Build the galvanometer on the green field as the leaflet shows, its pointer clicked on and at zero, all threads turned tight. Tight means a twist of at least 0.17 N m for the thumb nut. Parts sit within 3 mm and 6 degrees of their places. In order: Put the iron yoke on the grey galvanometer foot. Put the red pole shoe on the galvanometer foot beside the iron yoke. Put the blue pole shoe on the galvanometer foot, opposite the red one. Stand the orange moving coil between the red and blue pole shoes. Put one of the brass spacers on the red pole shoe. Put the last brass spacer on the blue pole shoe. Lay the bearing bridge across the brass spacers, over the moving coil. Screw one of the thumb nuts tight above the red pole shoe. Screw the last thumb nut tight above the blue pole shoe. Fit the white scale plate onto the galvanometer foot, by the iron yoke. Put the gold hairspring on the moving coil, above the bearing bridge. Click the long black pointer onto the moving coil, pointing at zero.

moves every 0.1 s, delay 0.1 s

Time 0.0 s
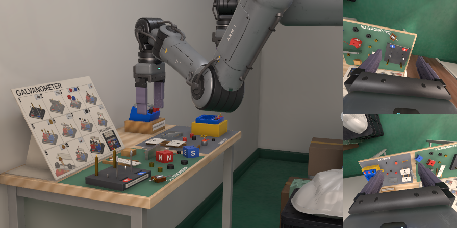C510 R549532689500600500461500408094e615436672 L487554587500600500461500408094e526528512

hold
R500498500 L500498500
R500492500e500492500 L500492500e500492500
R500485500e500484500 L500484500e500483500
R499478501e500478500 L499478501e500478500
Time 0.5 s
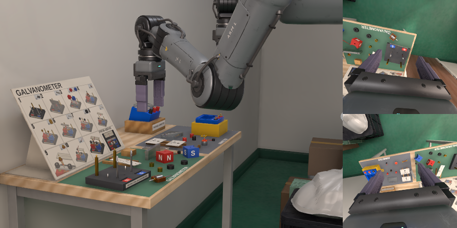C510 R549529689500600500461500408094e616435672 L487551587500600500461500408094e526527512

R500474500e501477500 L500475500e499478501
R500474500e501478499 L500475500e499478501
R500478500e500479500 L500477500e499479501
R500481500e500480500 L500480500e500480500
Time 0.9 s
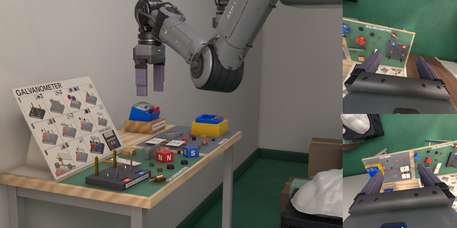C510 R549518689500600500461500408094e616425672 L487540587500600500461500408094e525517512

R500481500e500480500 L500480500e500480500
R500481500e500480500 L500481500e500480500
R500480500e500480500 L500480500e500480500
R501481500e500480500 L500482500e501480500
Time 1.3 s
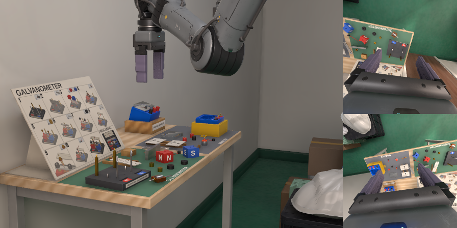C510 R549510689500600500461500408094e616416672 L487531587500600500461500408094e525508512

R500486500e499481501 L500486500e502481499
R500493500e499489501 L501493500e502489499
hold
hold
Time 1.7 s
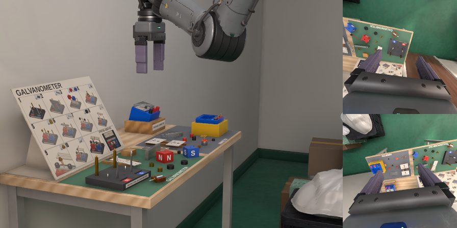C510 R549505689500600500461500408094e615409672 L487527587500600500461500408094e526501512

hold
hold
R500500500
B501498500
B503492499
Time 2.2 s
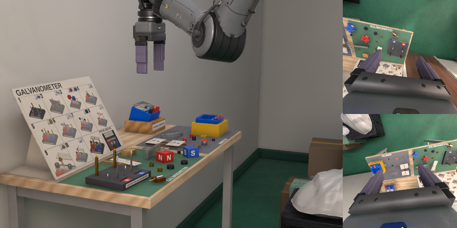C510 R549505689500600500461500408094e615409672 L487527587500600500461500408094e526501512

B505485498
B507478498
L500500501 B509472497
B511467496
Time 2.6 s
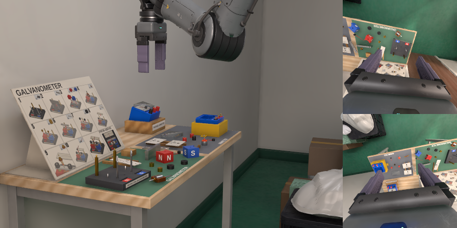C510 R551505697500600500460500408094e617409678 L488527595500600500460500408094e526501518

B512461496
B514455495
B516451495
B518447494
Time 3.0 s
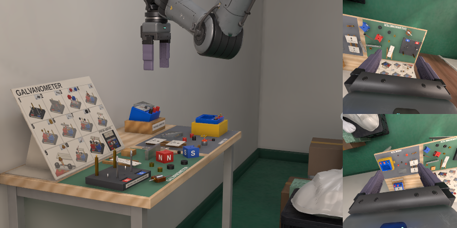C510 R555505716500600500459500409094e620409695 L491527616500600500459500409094e528501537

B519443494
B519439493
B520436493
B521435493
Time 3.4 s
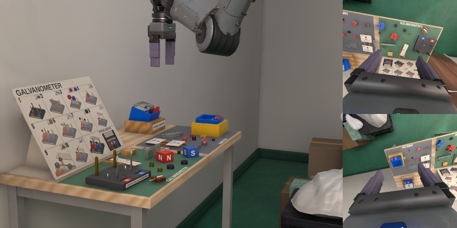C510 R561505744500600500457500410094e626409721 L495527645500600500457500410094e530501564

B522433493
B522432493
B522432493
B522433492
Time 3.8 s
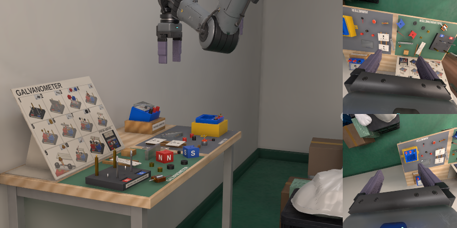C510 R568505772500600500455500411094e633409751 L500527674500600500456500410094e534501596

B521434492
B520435493
B520438494
B519441494
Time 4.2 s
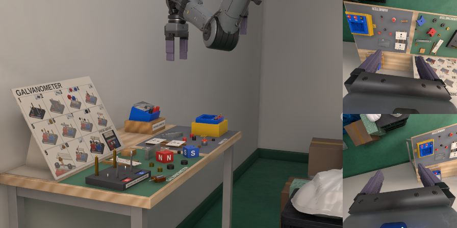C510 R577505807500600500453500412094e641409781 L507527710500600500453500412094e539501628

B518444494
B517448494
B515453495
B514459495
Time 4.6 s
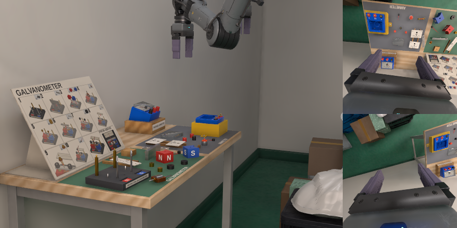C510 R585505832500600500452500413094e648409806 L513527737500600500452500412094e543501655

B512464496
B510469497
B508475497
B506482498
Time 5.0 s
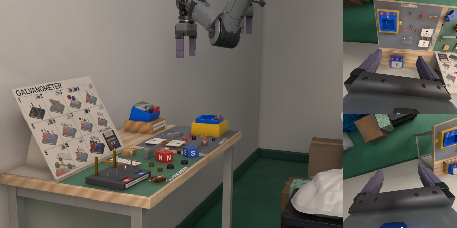C510 R589505847500600500451500413094e653409822 L516527752500600500451500413094e546501673

B504488499
hold
hold
hold
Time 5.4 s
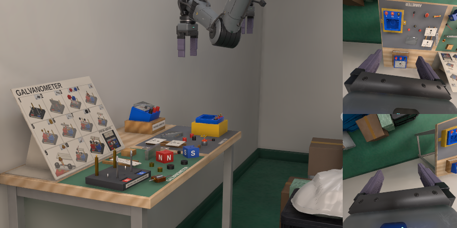C510 R591505853500600500450500413094e655409828 L517527759500600500450500413094e547501679

hold
hold
L496506489500500500460
L492512478500500500460
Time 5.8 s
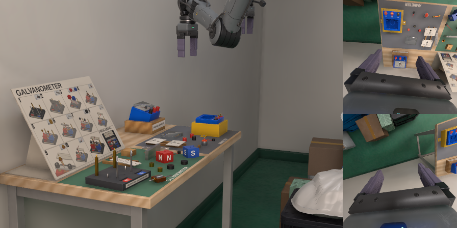C510 R591505852500600500450500413094e655409828 L517527758500600500450500413094e547501679

L488518466500500500460
L486522459
L484525455e513515464
L484525455500499500460e518514468
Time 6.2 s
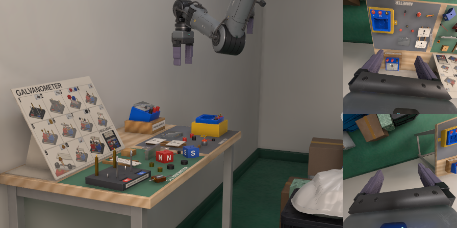C510 R591505852500600500450500413094e655409828 L512535742500600500450500413079e549507667

L484525455499496500461e519512469
L484525454499491500500
L484524454500483500500
L483524454500475500500
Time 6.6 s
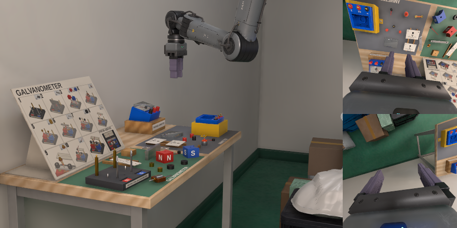C510 R591505852500600500450500413094e655409828 L505546722500600500460500409033e557512654

L483525454500470500500
L484524455500467501500
L484525455499466501500
L484525455499465500500
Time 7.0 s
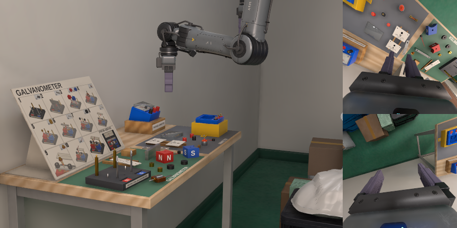C510 R591505852500600500450500413094e655409828 L498557702500600501505501400033e562514642

L483525455500463500500
L484526455500463500500
L485528458500464500500
L485532461500466500500
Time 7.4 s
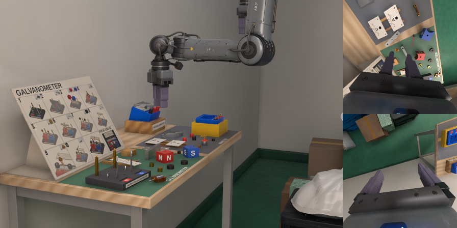C510 R591505852500600500450500413094e655409828 L491569681500600501558500418033e567514638

L487537466499469500500
L490540473499471501500
L494537484499477501500
L497532493500484500500
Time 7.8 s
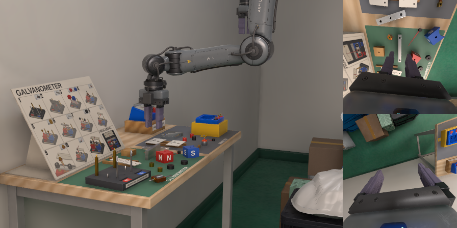C510 R591505852500600500450500413094e655409828 L486585667500600500588500453033e570514647

L498524498500490500500
L499516500500495501500
L500508500500498501500
L500502501
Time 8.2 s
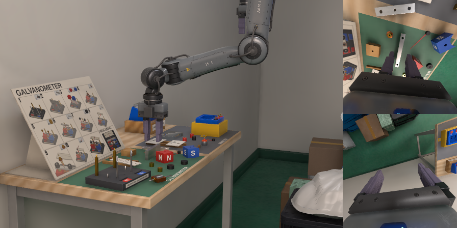C510 R591505852500600500450500413094e655409828 L486594666500600500594500466033e568513655

hold
hold
L500505500
L499511500
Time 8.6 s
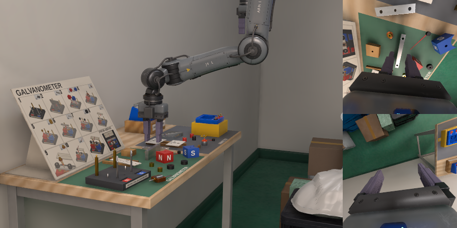C510 R591505852500600500450500413094e655409828 L485595666500600500594500466033e568513655

L499516501
L500519501499500500500
L500517500
L500513500500500500500
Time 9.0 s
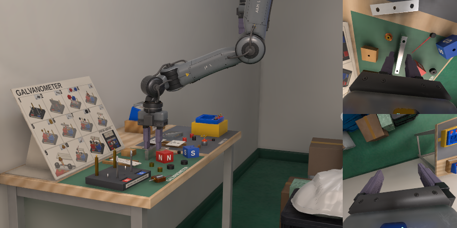C510 R591505852500600500450500413094e655409828 L485602666500600500594500466033e566512658

L500507500
hold
hold
L500499500500500500468
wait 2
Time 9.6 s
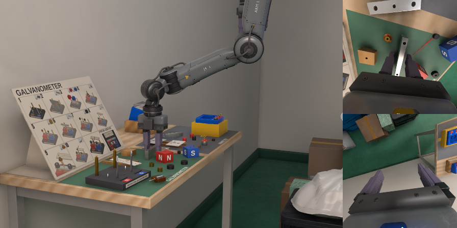C510 R591505852500600500450500413094e655409828 L485605666500600500594500466033e565512659

hold
hold
hold
hold
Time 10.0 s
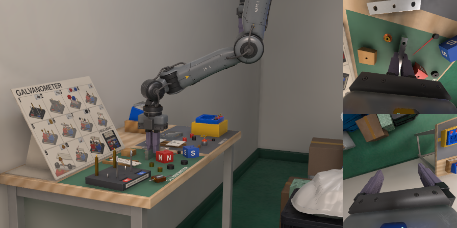C510 R591505852500600500450500413094e655409828 L485605666500600500594500466012e565512659

hold
L500499500
L500493500
L499485499
L498476497500501500500
L497469493
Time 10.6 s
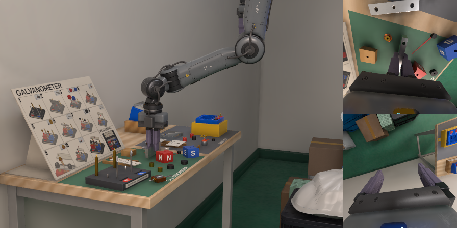C510 R591505852500600500450500413094e655409828 L485602666500600500594500466012e566512658

L493465483500502500500
L489465472500502500500
L485472460500503500500
L482482453500503500500
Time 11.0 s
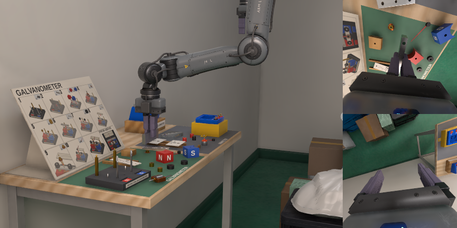C510 R591505852500600500450500413094e655409828 L483588659500600500593500463012e567514650

L481491450500503500500
L481496449500503500500
L481498448500503500500
L481499449499503500500
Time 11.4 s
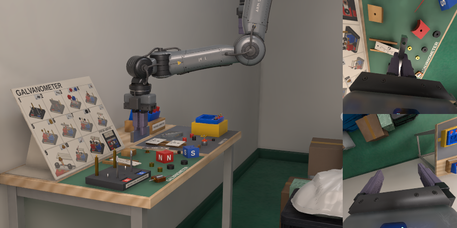C510 R591505852500600500450500413094e655409828 L475583638500600500591500459012e562513645

L481499449499503500500
L481501449500503500500
L481504450500503501500
L483509454
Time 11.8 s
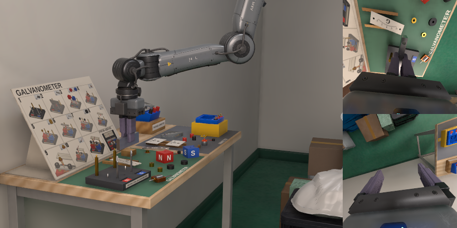C510 R591505852500600500450500413094e655409828 L467583615501600500589499455012e551511640

L488515465500501500500
L492519478500501500500
L496519490499501500500
L499515498
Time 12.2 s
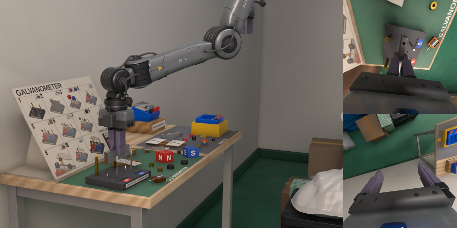C510 R591505852500600500450500413094e655409828 L462590599500600501588500453012e539507634

L500507500
L500501500
hold
hold
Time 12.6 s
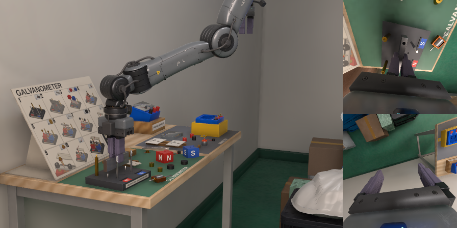C510 R591505852500600500450500413094e655409828 L461594598500600500588500452012e538507633

L500501500
L500503500500501500500
L500504500
L500503500
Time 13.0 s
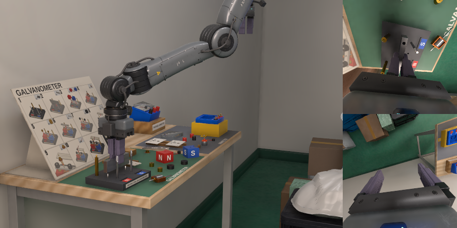C510 R591505852500600500450500413094e655409828 L462595599500600500588499452012e537506633

L500504500
L500505500
L500506500
L500506500
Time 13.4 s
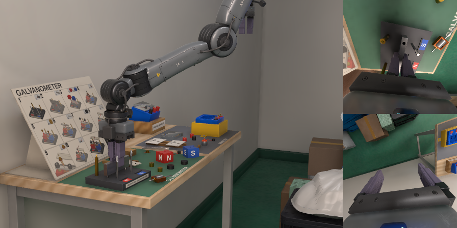C510 R591505852500600500450500413094e655409828 L462597599500600500587500451012e536506633

hold
L500500500
L500500500
hold
L500501500500500500510
L500501500500500500506
hold
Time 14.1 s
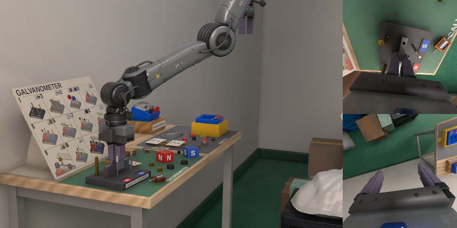C510 R591505852500600500450500413094e655409828 L462599599500600500587500451012e535506633

hold
hold
hold
L500498500
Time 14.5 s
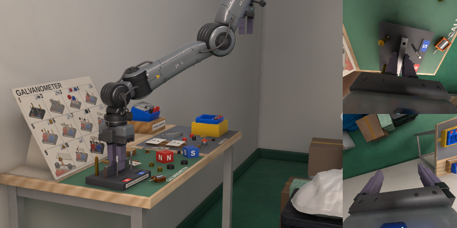C510 R591505852500600500450500413094e655409828 L462600599500600500587500451018e535506633

L500492500
L500485500
L500478500
L501473501500500500540
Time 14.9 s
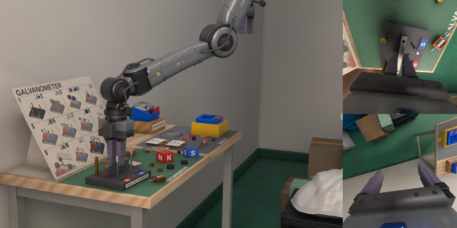C510 R591505852500600500450500413094e655409828 L462595599500600500587500451018e537506633

L505470507500501500500
L511472517501503500500
L520484528501504500500
L526496537500506500500
